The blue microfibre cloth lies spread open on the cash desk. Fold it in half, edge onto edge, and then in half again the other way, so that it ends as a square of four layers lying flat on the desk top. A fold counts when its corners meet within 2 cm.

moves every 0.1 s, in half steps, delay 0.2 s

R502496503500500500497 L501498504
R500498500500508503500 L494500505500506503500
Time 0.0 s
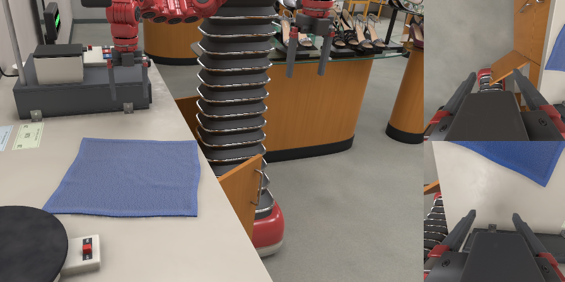C529 R442604496500600500404500470080e449542544 L561572466500600500404500470080e560501515

R494500495499522508494 L481504504499514506496
R490500490498534514500e515510486 L471506504497520510500e496480498
R490502490496540518497e517512482 L464508505497524512500e493476500
R490500487496542518500 L462508503495526514500
R490502487494542519497 L463512508496526511496
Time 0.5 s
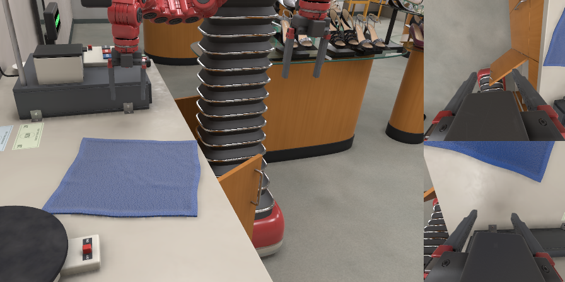C529 R441605494495600500402495483071e450542543 L557573466497600500402497478076e560501516

R490500487494542519500e520516483 L464508505494526512500e494514505
R492500489492542519497e518520481 L464508505494526512500e497516502
R490500487490542517500 L462508503494526512500
R490502487490542517497e514512489 L462510503494526512496e496516501
R489502488489542518500e521516482 L464510505493526510500e496518501
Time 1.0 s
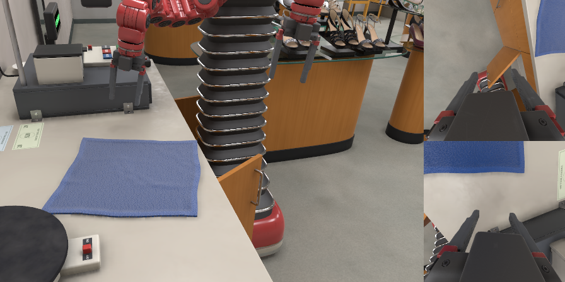C529 R439605491482598500402482512065e454545540 L550575466488599498401488496072e558500517

R489500488489540518496 L464510505493526510500e497518502
R488500487487540520500e522514483 L462510506493526510500e494512499
R489498486486540518500e525508484 L462510506491526512495
R488496484483540518500 L461508504491526512500
R489500486483540518494e518506491 L459512506490528513500e497518500
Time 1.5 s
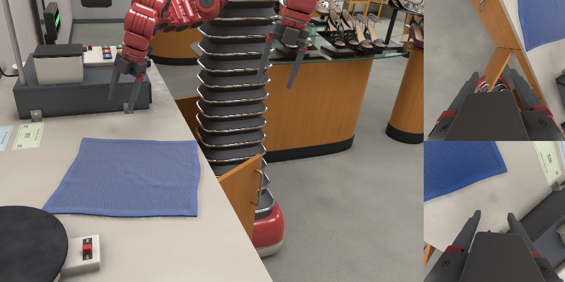C529 R436607488468595500415472545058e458549537 L541578466479598497404480518063e557503518

R489498486483538518500e528516481 L456512505490530513500e497526502
R488496484482538519497e532526479 L456512505488530514495
R487492482482538519500e535526476 L452512503488530514500
R487494482479536518497e530522477 L450512503485532514496
R486490481479536518500 L446514505484534515500
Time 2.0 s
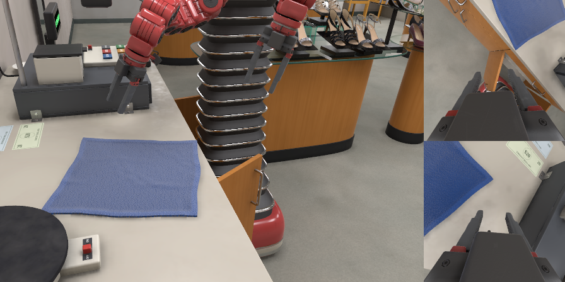C529 R433607484456590499437469571049e464551534 L531581467469595495412473540058e556506519

R484488479478536517500 L445514507482536516497
R483484478478534517500 L442514506480536517500
R483484478478532517495 L441516505478536517497
R482482479479528516500 L441516505478536517500
R483480478479526516500 L441516505476536515497
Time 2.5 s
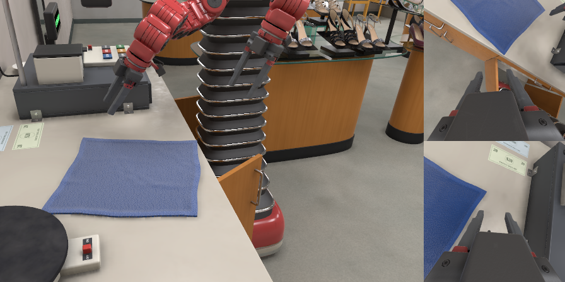C529 R429605479445583499462475589041e470554529 L519585467457590494429471564048e554509520

R483476480482522513500 L441516505475536516500
R483476480484520512497 L440518507474536515496
R483474480483518510500 L440518507472536516500
R483474478483518510500 L439516506472534516497
R483474478483516510500 L441516505472532516500
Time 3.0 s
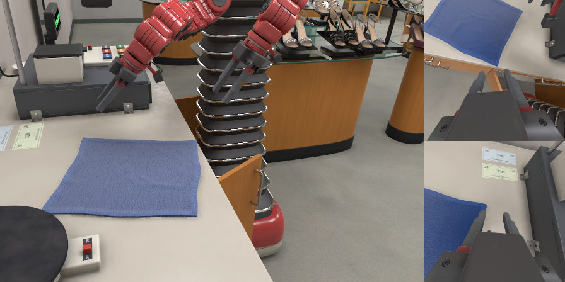C529 R425601474437577500481485597038e474554524 L506589468445583491453477585041e552516521

R482474479484516509497 L442516503471532514497
R484472479484516509500 L442514503469530516500
R484472479484516509500 L444514505471530514500
R489480486489512508500 L458512507477522512500
hold
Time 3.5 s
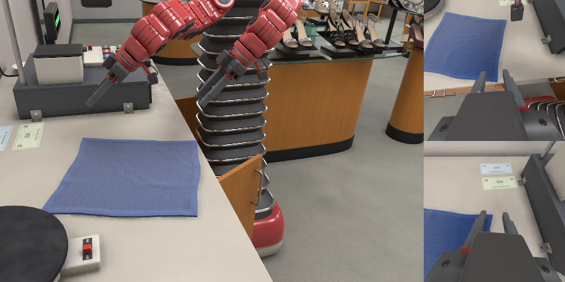C529 R421596469431573499494496600035e478552519 L493594468434575490477493597035e550527522

hold
L500494503
hold
hold
hold
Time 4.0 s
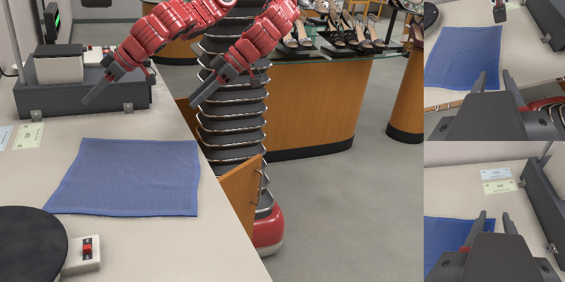C529 R420595467429571499498500600035e481551516 L488595468430571489485500599035e551534523

hold
R501494504 L504496505
R502494506 L503494508
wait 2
R501496504
hold
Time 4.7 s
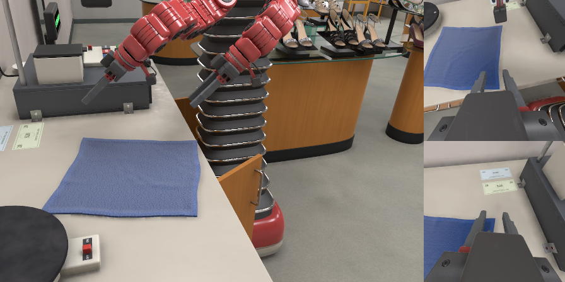C529 R420594467429571499498500600035e480551516 L489594468430571489484500599035e551534523

hold
R501498502 L502498503
R502508503e503510498 L502508503e500508497
R502522503e503526498 L502524503e500524497
R501540504e503544498 L501542504e500544497
R501556502e505556496 L501556504e500556497
R501568502e505562496 L501566504e501562494
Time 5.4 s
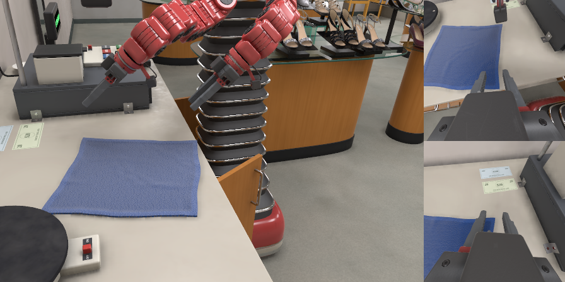C529 R420597468429571499498500600035e480553516 L489597468430571489484500599035e551536523

R501560502e505556496 L502558503e501554494
R501550504e503550498 L502550503e501550494
R501542504e503546498 L502544503e500546497
R501546504e503550498 L502548503e500550497
R500548503e502554496 L502550503e500552497
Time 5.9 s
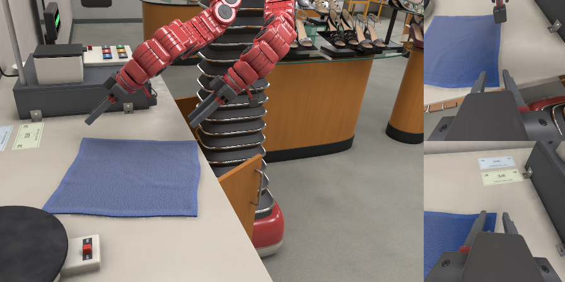C529 R420610467429571499498500600035e480565516 L489610468430571489484500599035e551548523

R501550502e502554496 L502550503e500552497
R501544502e502548496 L502542503e500546497
R502530503e500538497 L502528503e499536498
hold
L501502504
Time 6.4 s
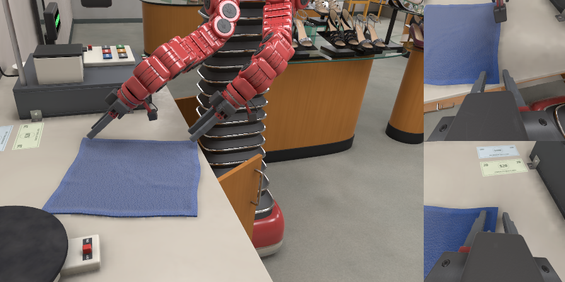C529 R420621467429571499498500600035e480576516 L489621468430571489484500599035e551559523

hold
hold
hold
L502500503
R494506502 L501508504
R486514501 L500520507
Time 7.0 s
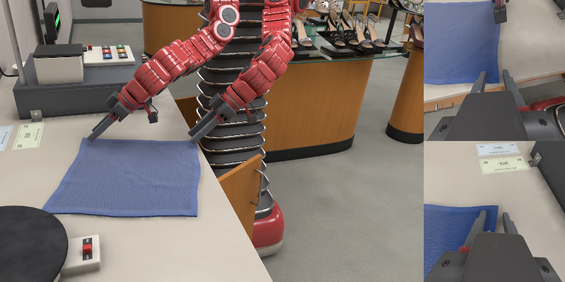C529 R420622468429571499498500600035e480579516 L489622469430571489484500599035e551562523

R486516501 L502524509
R491512502 L504520505
R497508502 L503518508
L504516505
R498504501 L504514505
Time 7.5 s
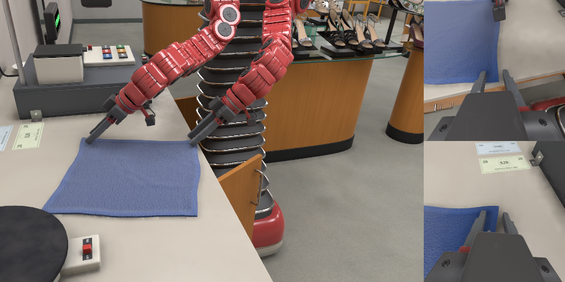C529 R418624467429571499499500600035e480579516 L488624469430570488484501599035e552564523

L504512505
hold
L502512506503500498500
hold
hold
R498504501499500498491 L504512505503500498491
